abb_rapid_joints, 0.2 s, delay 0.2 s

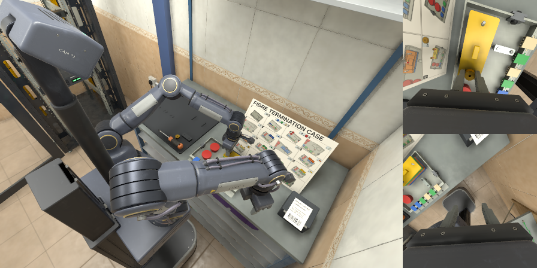R joints 30 -17 -1 114 -18 73 3, 243 -401 253, 0 0 -100, -50 -86 -1, 56. L joints -23 72 35 65 -51 73 -13, 474 -157 71, 0 0 -100, -98 -18 0, 23. Torso joints 574. Base. Camera -68 -456 902, 48 44 -76, 69 -72 2
T_ROB_R: MoveAbsJ [29.8,-17.2,-0.8,114.0,-17.8,73.3,3.2], vmax, fine, tool0;
T_ROB_R: g_MoveTo 55.8;
T_ROB_L: MoveAbsJ [-23.2,72.2,34.9,64.7,-51.2,73.2,-13.1], vmax, fine, tool0;
T_ROB_L: g_MoveTo 23.2;
Set_torso [574.2];
Set_base [0.0,0.0,0.0];

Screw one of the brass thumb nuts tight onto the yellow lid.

T_ROB_R: MoveAbsJ [29.8,-17.2,-0.7,114.1,-17.9,73.3,3.3], vmax, fine, tool0;
T_ROB_L: MoveAbsJ [-20.6,74.2,40.9,64.7,-57.0,76.0,-60.5], vmax, fine, tool0;
T_ROB_L: g_MoveTo 14.5;
